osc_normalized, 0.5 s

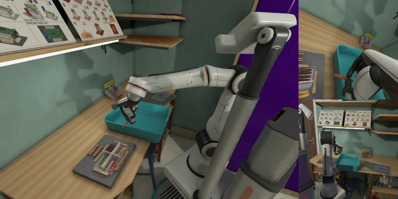R 402 283 138, -7 -14 -99, 100 -3 -6, 0, tips 24 54 154, 26 78 157, 9 64 89, -15 61 80, -31 59 73. Base. Camera -177 585 652, 69 -52 -49, -58 -81 4

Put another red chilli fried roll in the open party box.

[-0.481, 0.680, -0.127, -0.260, -0.076, 0.620, 1.00, 0.000, 0.000, 0.000, 0.000, 0.000, 0.000, 0.000, 0.000, 0.000, 0.000, 0.000, 0.000, 0.000, 0.000, 0.000, 0.000, 0.000, 0.000]
